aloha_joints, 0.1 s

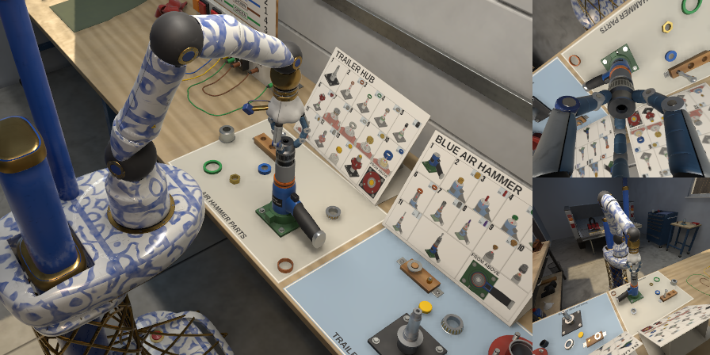R joints 64 21 63 117 157 -53 161, 439 -66 271, 3 0 -100, 86 50 3, 35, tips 0 -24 146, 21 13 146, -24 12 147. Torso joints 590. Base. Camera -284 -983 1231, 43 59 -68, 81 -58 0
[1.111, 0.362, 1.095, 2.045, 2.745, -0.933, 2.806, 0.24, 0.000, -0.024, 0.146, 0.021, 0.013, 0.146, -0.024, 0.012, 0.147, 0.590, 0.000, 0.000, 0.000]

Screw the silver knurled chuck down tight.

[1.118, 0.363, 1.103, 2.047, 2.744, -0.934, 2.782, 0.26, 0.000, -0.026, 0.146, 0.022, 0.014, 0.145, -0.025, 0.012, 0.146, 0.590, 0.000, 0.000, 0.000]
